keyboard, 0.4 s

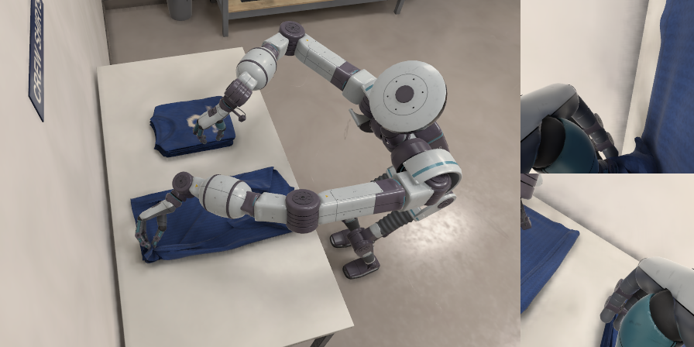R -124 1361 1125, 0 100 0, -98 0 -20, 38, tips 21 29 153, 30 87 154, 6 87 154. L -316 1436 676, -3 61 -79, 98 15 9, 0, tips 22 -51 151, 30 -69 155, 5 -68 153. Base. Camera 1509, 5 82 57, 100 -6 0

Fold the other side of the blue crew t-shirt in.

L> a6 f21 w13 k4 e1
